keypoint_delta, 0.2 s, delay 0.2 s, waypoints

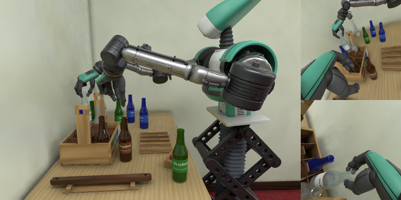R -346 190 1013, -27 95 19, -78 -10 -62, 20, tips 15 29 124, 24 63 126, 5 64 126, -10 42 56, -22 41 51. L -109 145 667, 12 95 29, 53 18 -83, 42, tips 15 -18 124, 23 -75 125, 7 -75 125, -10 -40 66, -22 -39 60. Base. Camera 1238, 0 21 98, 100 1 0

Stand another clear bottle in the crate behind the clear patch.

R500505500488499490511502509t502525491i498488496m500487495r500499501l500500500 L500499500503501497498500504t500501500i500500500m500500500r500500500l500500498 B500500500
